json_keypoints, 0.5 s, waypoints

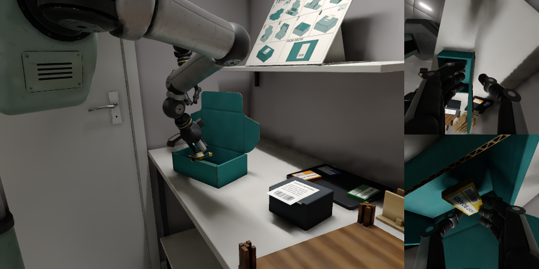R 584 27 855, 56 0 -83, 35 91 24, 29, tips 0 -26 145, 23 27 147, 0 21 146, -23 21 146. L 650 143 1037, 0 -13 -99, 100 -5 0, 25, tips 0 23 145, 23 -21 147, 0 -20 146, -23 -21 147. Base. Camera -128 -653 1186, 70 67 -26, 68 -73 -6
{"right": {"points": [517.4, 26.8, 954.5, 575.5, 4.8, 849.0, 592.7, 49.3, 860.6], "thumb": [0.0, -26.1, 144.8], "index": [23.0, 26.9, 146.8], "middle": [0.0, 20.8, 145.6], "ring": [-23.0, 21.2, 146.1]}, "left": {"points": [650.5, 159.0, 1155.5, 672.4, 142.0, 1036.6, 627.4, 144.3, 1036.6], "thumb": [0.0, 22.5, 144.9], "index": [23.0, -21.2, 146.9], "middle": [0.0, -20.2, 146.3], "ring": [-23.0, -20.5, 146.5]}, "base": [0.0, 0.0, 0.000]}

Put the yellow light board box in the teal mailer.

{"right": {"points": [516.8, 24.7, 903.9, 578.2, 10.9, 800.4, 589.5, 40.2, 808.3], "thumb": [0.0, -17.3, 142.7], "index": [23.0, 17.7, 144.7], "middle": [0.0, 18.7, 145.6], "ring": [-23.0, 18.6, 145.2]}, "left": {"points": [650.2, 157.9, 1155.8, 672.4, 141.1, 1036.9, 626.9, 143.4, 1036.8], "thumb": [0.0, 22.8, 145.4], "index": [23.0, -21.1, 147.0], "middle": [0.0, -20.6, 146.4], "ring": [-23.0, -20.9, 146.6]}, "base": [0.1, -0.1, 0.000]}
